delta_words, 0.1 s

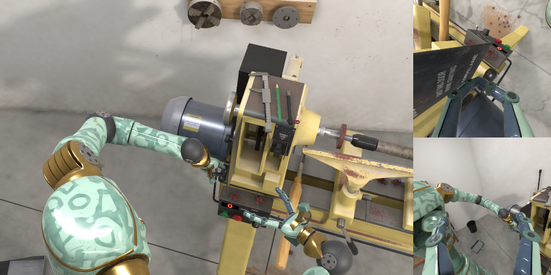R 152 865 498, -70 7 71, 71 18 68, 83, tips 0 -49 96, 0 49 97. L 92 1231 802, 51 85 13, -84 52 -12, 0, tips 0 0 93, 0 -4 98. Camera 2226, 3 80 61, 100 -4 0

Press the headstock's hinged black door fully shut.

R right 0 L right 13 up 8 near 14 tipaway 2 tipright 1 open 1t500494498i500519488
